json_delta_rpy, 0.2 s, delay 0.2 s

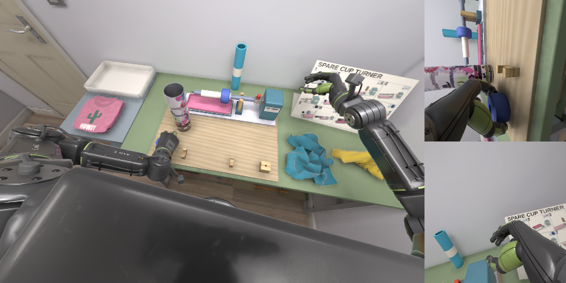R 616 -209 991, 44 71 -55, 89 -41 19, 29, tips 15 25 125, 24 68 126, 6 69 125, -10 41 66, -21 39 59. L 338 298 789, 26 67 -70, -93 36 0, 61, tips 15 -9 124, 24 -86 125, 6 -85 125, -10 -40 65, -21 -39 58. Base. Head 14 62. Camera 85 16 1399, 46 12 -88, 25 -97 0

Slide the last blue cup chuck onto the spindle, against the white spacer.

{"left": {"position": {"x": 1.7, "y": 7.3, "z": 18.6}, "rotation": {"roll": -1.9, "pitch": 2.2, "yaw": 3.3}, "grip": 0.48, "ring": {"ring_x": 0.0, "ring_y": 0.1, "ring_z": -0.9}, "little": {"little_x": 0.5, "little_y": 1.3, "little_z": -0.9}}}
